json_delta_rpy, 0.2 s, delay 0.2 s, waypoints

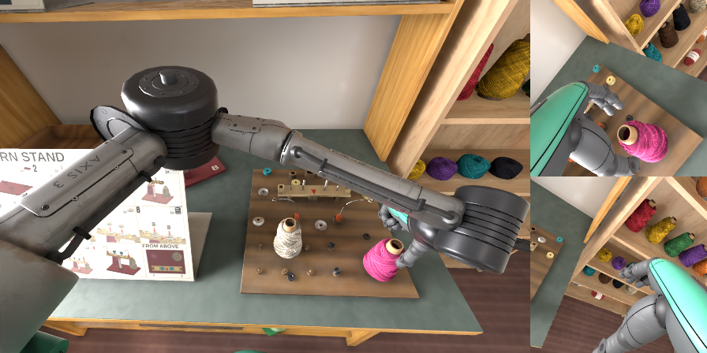R 352 -371 435, 0 1 -100, 100 0 0, 96, tips 15 -12 123, 21 106 124, 4 106 125, -13 107 122, -28 104 102. L 375 -184 136, 0 0 -100, -98 18 0, 68, tips 15 -5 124, 24 -89 126, 6 -88 126, -10 -40 66, -21 -39 60. Base. Head 12 39. Camera 126 18 508, 70 17 -70, 21 -98 -2

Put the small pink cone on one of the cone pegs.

{"right": {"position": {"x": -0.1, "y": 1.4, "z": -0.8}, "rotation": {"roll": -0.3, "pitch": 0.0, "yaw": 0.0}, "thumb": {"thumb_x": 0.0, "thumb_y": 0.1, "thumb_z": 0.0}, "index": {"index_x": 0.0, "index_y": -0.1, "index_z": 0.0}, "ring": {"ring_x": 0.0, "ring_y": -0.1, "ring_z": 0.0}}, "left": {"position": {"x": -0.4, "y": 2.0, "z": -34.0}, "thumb": {"thumb_x": 0.1, "thumb_y": -0.5, "thumb_z": 0.0}, "index": {"index_x": 0.0, "index_y": -0.2, "index_z": 0.0}, "middle": {"middle_x": 0.0, "middle_y": -0.8, "middle_z": -0.1}, "ring": {"ring_x": -0.1, "ring_y": -0.1, "ring_z": 0.0}, "little": {"little_x": 0.3, "little_y": 0.1, "little_z": 0.0}}, "base": {"forward": 0.1, "left": -0.1, "turn_left": 0.0}, "head": {"pan": 0.1, "tilt": 0.0}}
